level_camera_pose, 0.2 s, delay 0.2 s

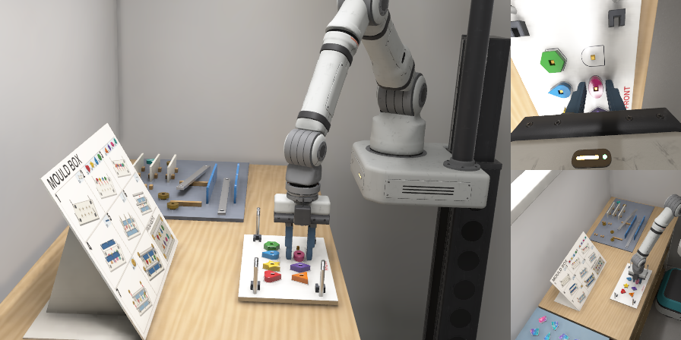R 109 513 1228, 0 100 0, 100 0 -2, 31. Base. Camera 537, 1 27 96, 100 -4 0
R527628557500600500600500498031 B500500500

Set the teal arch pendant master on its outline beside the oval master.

R526617559
